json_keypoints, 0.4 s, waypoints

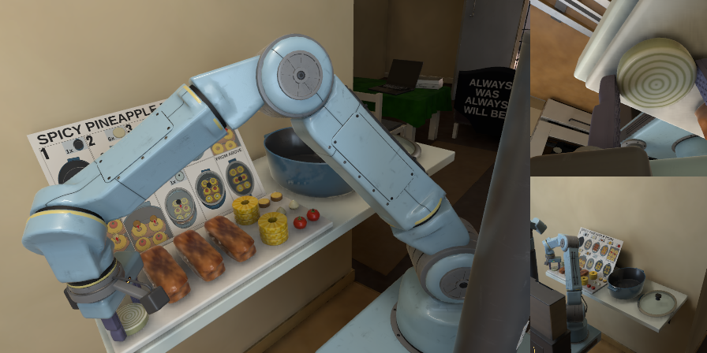R 299 483 31, -1 0 -100, 71 -70 0, 52. Camera -124 479 432, 73 -50 -46, -61 -79 -11
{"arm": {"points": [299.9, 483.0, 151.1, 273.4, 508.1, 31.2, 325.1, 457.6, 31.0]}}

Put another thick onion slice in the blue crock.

{"arm": {"points": [306.4, 462.7, 211.7, 280.8, 487.1, 91.8, 330.8, 438.2, 91.6]}}
